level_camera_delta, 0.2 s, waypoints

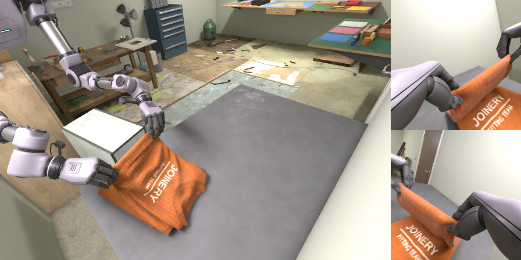R -318 486 388, 45 86 23, 89 -41 -18, 4, tips 19 33 125, 21 52 126, 5 51 126, -11 47 122, -28 48 110. L -218 487 575, 4 86 -50, -64 41 65, 6, tips 13 -31 125, 21 -52 126, 5 -52 128, -11 -49 122, -28 -48 109. Base. Camera 696, -6 64 77, 100 10 0

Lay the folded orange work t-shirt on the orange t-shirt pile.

R486510508500500500496t500532487i498480491m500490495r500500499l500500500 L486509508500499499495t506467487i498520491m500512493r500505498l500500500 B500500500
